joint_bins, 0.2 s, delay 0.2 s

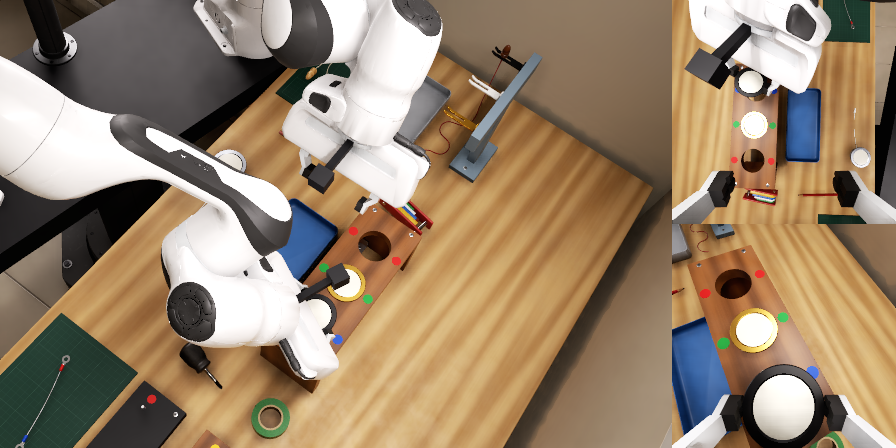R joints 7 21 18 112 51 30 85, 667 -54 179, 20 61 -77, 96 -26 4, 64. L joints 48 -1 -21 118 26 49 -65, 575 55 320, 10 -42 -90, -97 -23 0, 80. Camera 865 -365 1221, -24 38 -89, 68 72 12

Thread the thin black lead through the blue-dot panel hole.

127 133 129 128 131 124 123 171 128 128 128 128 128 128 128 255
